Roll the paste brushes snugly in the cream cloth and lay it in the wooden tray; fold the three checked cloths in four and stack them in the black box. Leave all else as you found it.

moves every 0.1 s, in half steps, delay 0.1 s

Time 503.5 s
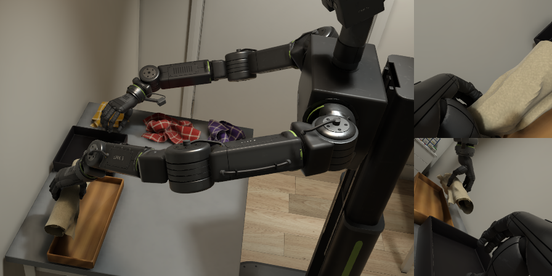C538 R454753572469587460447450431036t512515604i518564605m503564605r489564602l477566592e550708609 L436751498497600502599503483041t513486604i517433605m503434605r489436603l477437592e512674449

hold
L490498501500500504500
L476500502501502506500
L466500503501502508500
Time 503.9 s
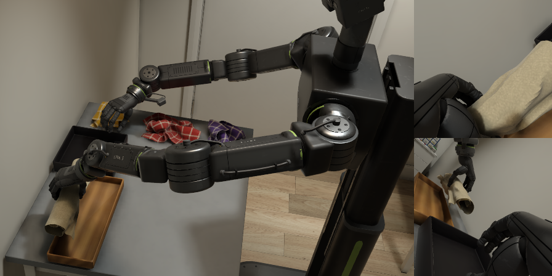C538 R454753572469587460447450431036t512515604i518564605m503564605r489564602l477566592e550708609 L435751498497600502599504483041t513486604i517433605m503434605r489436603l477437592e512674449

L465502505503502510500r500503499
L465502505501500510500
L467502505501500510500
L472502503501500510500
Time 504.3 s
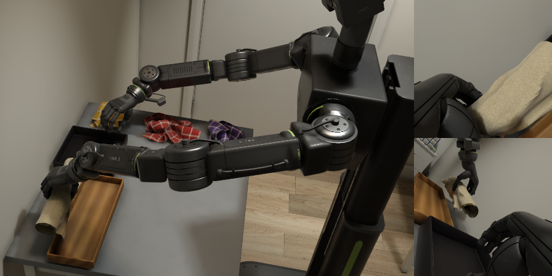C538 R454753572469587460447450431036t512515604i518564605m503564605r489564602l477566592e550708609 L429752498492600503598508482041t513487604i517433605m503434605r489436602l477437592e512677453

L474504503503502510500
L474506503503500510500
L476510504503500510500
L476514504501500510500
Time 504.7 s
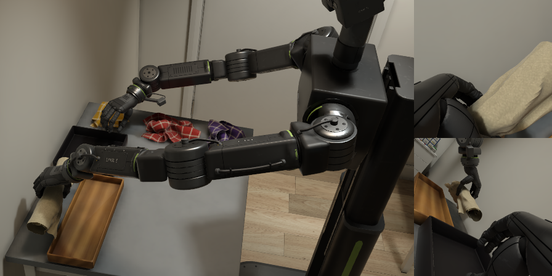C538 R454753572469587460447450431036t512515604i518564605m503564605r489564602l477566592e550708609 L425752499488599504598513482041t513487604i517433605m503434605r489436602l477437592e512680458

L480520502501500508500
L484524502501500508500
L490526501501500508500
L496526500
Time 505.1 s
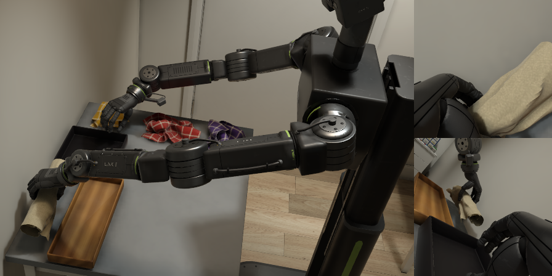C538 R454753572469587460447450431036t512515604i518564605m503564605r489564602l477566592e550708609 L420756500483598505597518482041t513487604i517433605m503434605r489436602l477437592e512685464

L502528498
L506528501
L510528499
L512526497e519534550
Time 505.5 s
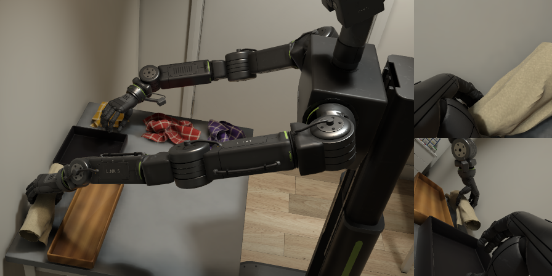C538 R454753572469587460447450431036t512515604i518564605m503564605r489564602l477566592e550708609 L418760500480598506596520482041t513487604i517432605m503434605r489436602l477437592e514691471

L512518497e516526542
L510502501500500502500e503506508
L514494499e487484465
L519486496500500500500e478464440
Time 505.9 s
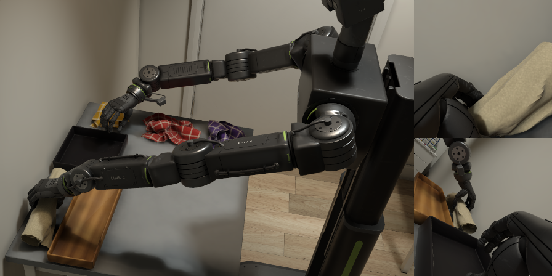C538 R454753572469587460447450431036t512515604i518564605m503564605r489564602l477566592e550708609 L419764500480598506596521482041t513487604i517433605m503434605r489436602l477437592e517695477

L525486492500500498500e476456437
L527486491e483458444
L529484491500498496500e487466448
L529486495500498496500e494476457
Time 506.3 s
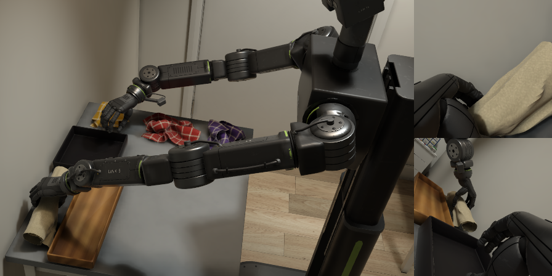C538 R454753572469587460447450431036t512515604i518564605m503564605r489564602l477566592e550708609 L421763500480598505596520482041t513487604i517433605m503434605r489436602l477437592e514689468

L528488497e496484463
L528490497498500496500t500492499i500505500m500502500e499488468
L529492495l500501500e499490470
L529494495498500496500r500503500
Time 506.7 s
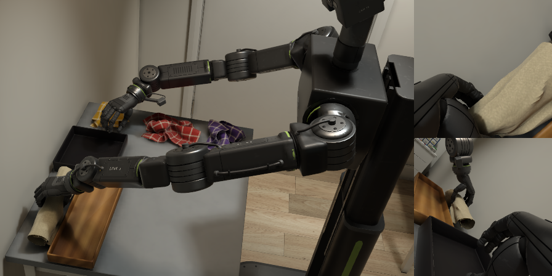C538 R454753572469587460447450431036t512515604i518564605m503564605r489564602l477566592e550708609 L424761499482598505597519483039t513486604i517433605m503434605r489437602l477437592e513686461

L528494497500500496500
L528496497500500496500i500505499
L528496497
L526498497t500491499
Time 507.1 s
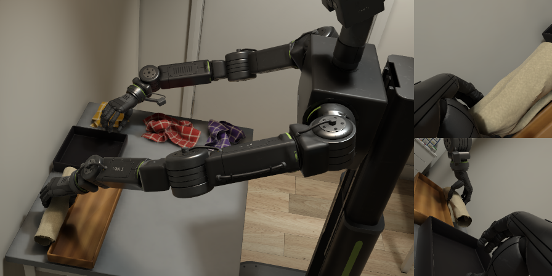C538 R454753572469587460447450431036t512515604i518564605m503564605r489564602l477566592e550708609 L428761499484599505597516483039t513486604i517434606m503435605r489437602l477438592e513684456

L526498497500502498500
L526500497
L526500497500500496500
hold
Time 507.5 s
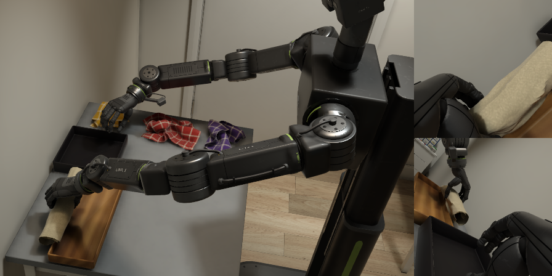C538 R454753572469587460447450431036t512515604i518564605m503564605r489564602l477566592e550708609 L432761498485599505597515482039t513486604i518433605m503435605r489437602l477438592e513683452

L514500497
L508500499
hold
hold
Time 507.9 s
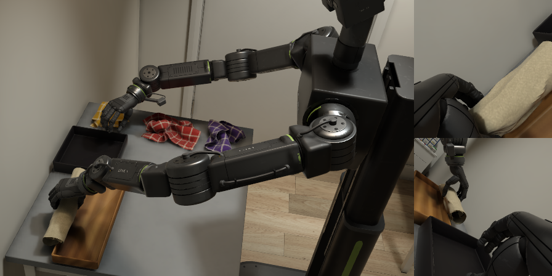C538 R454753572469587460447450431036t512515604i518564605m503564605r489564602l477566592e550708609 L434761498487599504597514482039t513486604i518433605m503435605r489437602l477438592e514683450

hold
hold
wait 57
L504494498
L504488498
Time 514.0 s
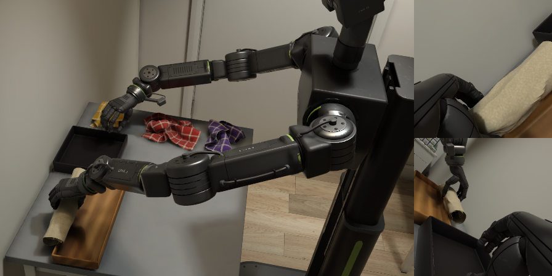C538 R454753572469587460447450431036t512515604i518564605m503564605r489564602l477566592e550708609 L434761498487599505597514482039t513486604i518433605m503435605r489437602l477438592e514683450

L504486498
L504486500
L506488501
L510490499
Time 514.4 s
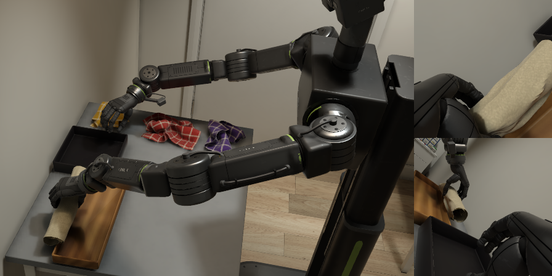C538 R454753572469587460447450431036t512515604i518564605m503564605r489564602l477566592e550708609 L434759498487599505597514482039t513486604i518433605m503435605r489437603l477438592e514682449

L516494498
L522496496
L526496497
L528498497
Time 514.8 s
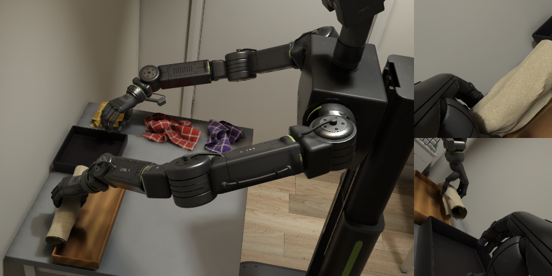C538 R454753572469587460447450431036t512515604i518564605m503564605r489564602l477566592e550708609 L436759498487599505597514482039t513486604i518433605m503435605r489437603l477438592e514681447

L529498495e504494484
L528500497
L529502495
L529504495
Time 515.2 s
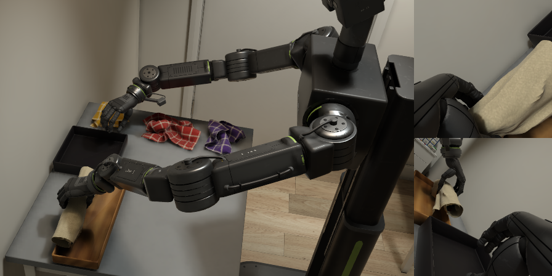C538 R454753572469587460447450431036t512515604i518564605m503564605r489564602l477566592e550708609 L440759497487599505597514483039t513486604i518433605m503435605r489437603l477438592e515681444

L528508497
L524508496
L524512496
L520514498
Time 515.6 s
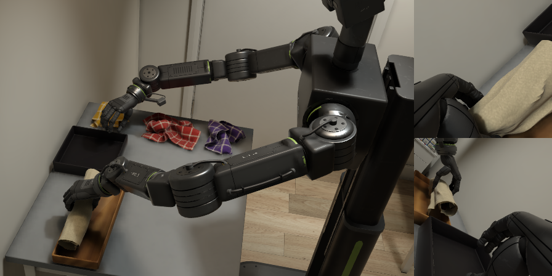C538 R454753572469587460447450431036t512515604i518564605m503564605r489564602l477566592e550708609 L444760496487599505597514483039t513486604i518433605m503435605r489437603l477438592e516681441

L516512500
hold
hold
hold
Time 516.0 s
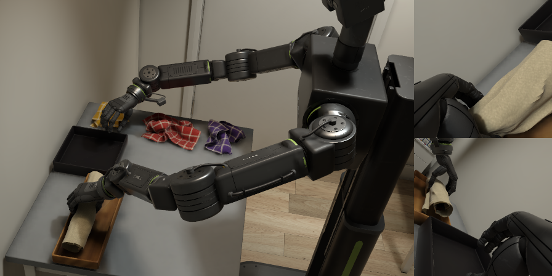C538 R454753572469587460447450431036t512515604i518564605m503564605r489564602l477566592e550708609 L446762496487599505597514482039t513486604i518433605m503435605r489437603l477438592e517683440

hold
L504500498
L506502499
L508506497498500498500
L510508499498500496500
L512510499
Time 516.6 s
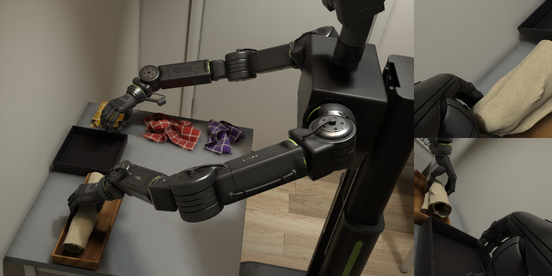C538 R454753572469587460447450431036t512515604i518564605m503564605r489564602l477566592e550708609 L447763496487599504598513482039t513486604i518433605m503435605r489437603l477438592e517683440

L512510499498500496500
L512508499498500496500
L510508499
L510508499498500496500
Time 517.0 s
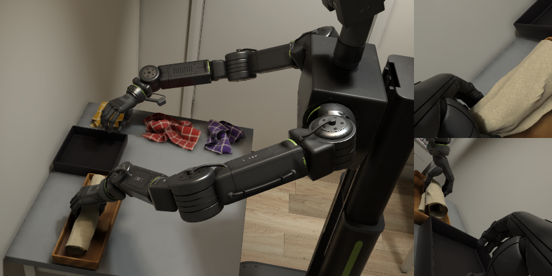C538 R454753572469587460447450431036t512515604i518564605m503564605r489564602l477566592e550708609 L448765496490599504598511482039t513486604i518433605m503435605r489437603l477438592e517683440

L510508499
L510506499500500496500
L508506499500500496500
L508506499500500496500
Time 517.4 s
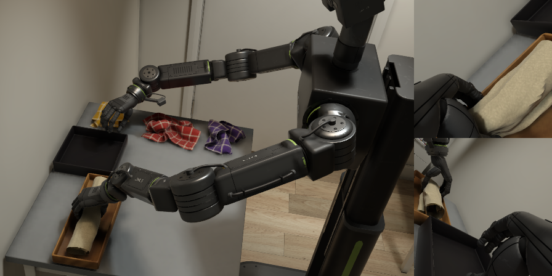C538 R454753572469587460447450431036t512515604i518564605m503564605r489564602l477566592e550708609 L450766496492600503598509482039t513486604i518433605m503435605r489437602l477438592e517684440

L508506499
L508506499498500498500
L506506499
L502498500500500500500
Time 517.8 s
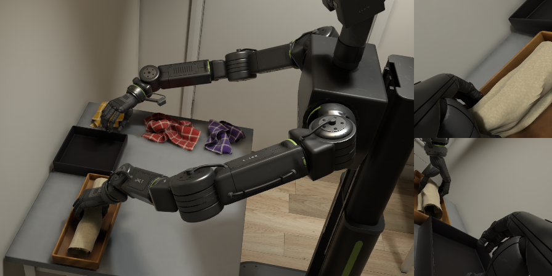C538 R454752572469587460447450431036t512515604i518564605m503564605r489564602l477566592e550708609 L451767496493600503598507482039t513486604i518433605m503435605r489437602l477438592e517684440

L500496500
hold
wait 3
L504498498500502498500
L506498497498502496500
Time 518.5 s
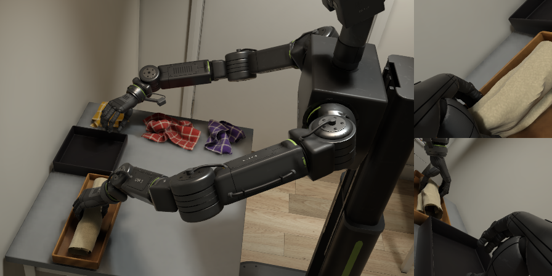C538 R454753572469587460447450431036t512515604i518564605m503564605r489564602l477566592e550708609 L450767496493600503598507482039t513486604i518433605m503435605r489437602l477438592e517684440

L508500497
L508500499
L510500499500502498500
L510500499
